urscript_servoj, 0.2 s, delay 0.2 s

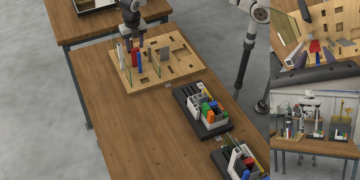R joints 67 98 -85 87 98 -95 -62, 757 -221 120, 0 0 -100, -99 13 0, 53. Torso joints 627. Base. Camera 1192 811 1071, -25 -62 -74, -89 45 -8
servoj([1.1761, 1.7175, -1.4802, 1.5248, 1.7094, -1.6641, -1.0832])
rq_move(131)
set_torso([0.627])
set_base([0.000, 0.000, 0.0000])

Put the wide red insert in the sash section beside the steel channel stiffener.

servoj([1.1792, 1.6867, -1.4988, 1.5382, 1.6800, -1.6431, -1.0775])
